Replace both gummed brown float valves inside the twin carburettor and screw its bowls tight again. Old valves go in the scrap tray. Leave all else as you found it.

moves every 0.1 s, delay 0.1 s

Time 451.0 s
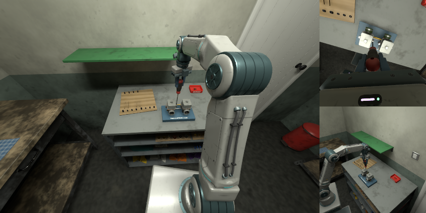C547 R532603386500600498593500537031e541535299

R499493500500474499500
R499496501500456500500
R499499500500448500500
R500500500500447500500
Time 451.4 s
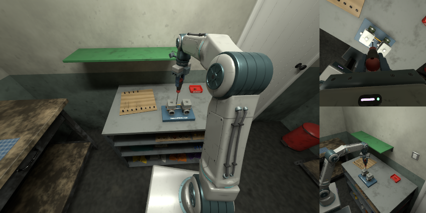C547 R532601386501600499568500573031e542535299

R499500499500447500500e510500500
R500500500500447500500
R501500500500447500500
R499499499500447500500
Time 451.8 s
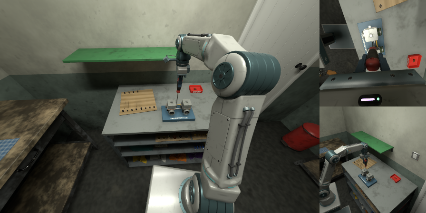C547 R531601386502600500487500599031e546535299

R499499499500447500500
R501500499500447500500
R501500501499447500500
R500500501499446500500
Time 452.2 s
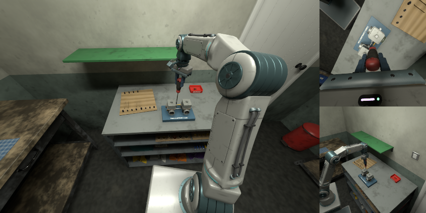C547 R531601385501600501427500568031e548535299

R501500500500446500500e512502501
R500500499500447500500
R501499500500447500500
R500500501500450500500
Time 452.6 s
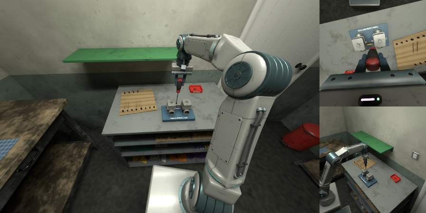C547 R531601386500600501400500496031e552536300

R501502500500469500500
R500503499500489500500
R500504500500498500500
R500503500
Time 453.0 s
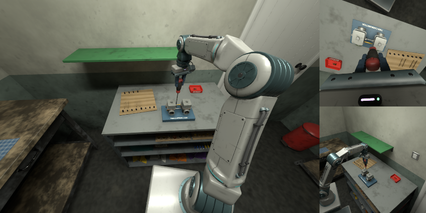C547 R531602386500600501409500460031e555536300

R501502499
R501501497
R502501496
R502501496
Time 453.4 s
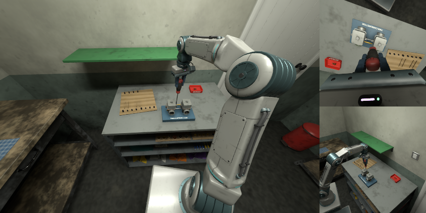C547 R532602385499600502409500459031e555536299

R502501497
R501501497
R502501496
hold
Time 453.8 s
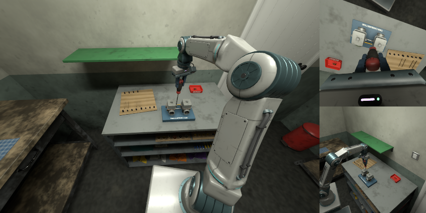C547 R532602384499600503409500459031e555535298

R500502500
R498503504
R498503504
hold
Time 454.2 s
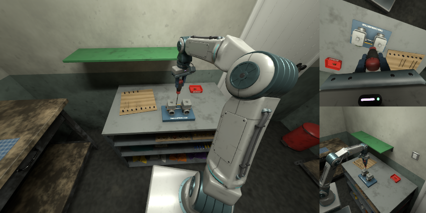C547 R532603385500600501409500459031e555536299

hold
hold
R500501501500523500500
R500501501500545500500
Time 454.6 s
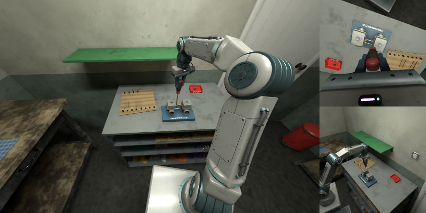C547 R532603385500600501407500462031e555536300

R500501499501555500500
R500501499501556500500e493497497
R500501501500556500500
R500501502499555500500
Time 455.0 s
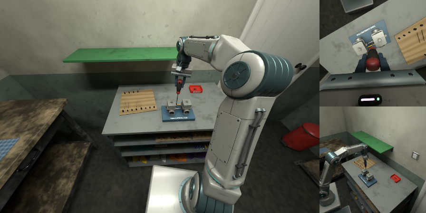C547 R532603385501600501413500549031e551535299

R500501501500556500500
R498501499501556499500
R499501501500556499500
R500501501500555500500
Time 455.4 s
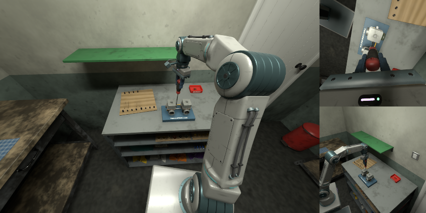C547 R531603385502600501467500594031e547535299

R500501502500555500500
R501501501500555500500
R501501501500556500500
R501501501500556500500
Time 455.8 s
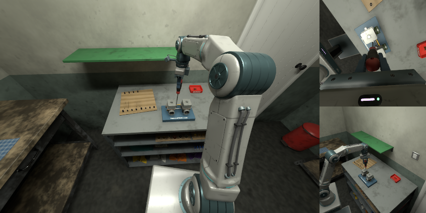C547 R532603386501600499554501584031e543535299

R501501501500555500500e496500500
R501501500500552500500
R501501501500534500500
hold
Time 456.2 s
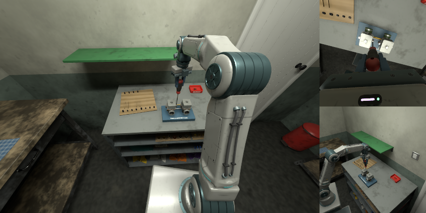C547 R532603386500600498595500531031e541535300

hold
hold
R500501499501496500500
R500500499501492500500
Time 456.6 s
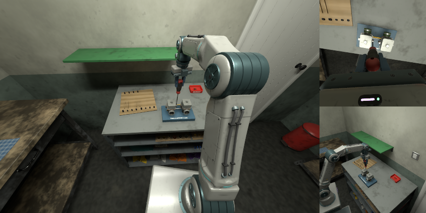C547 R532603386500600498595500530031e541535300

R500497501500493500500
R500493501
R500492501
R500493499501498500500
